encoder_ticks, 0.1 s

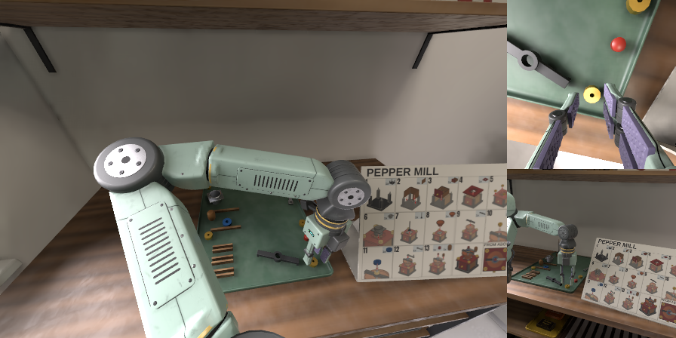R joints -47 114 74 136 62 83 -117, 495 -145 49, 0 1 -100, 44 -90 -1, 33. Torso joints 606. Base. Camera 244 5 494, 82 5 -57, 6 -100 0
1513,3351,2886,3600,2750,2996,714,33,606,0,0,2048

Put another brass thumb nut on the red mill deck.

1526,3301,2898,3613,2793,3014,689,33,606,0,0,2048
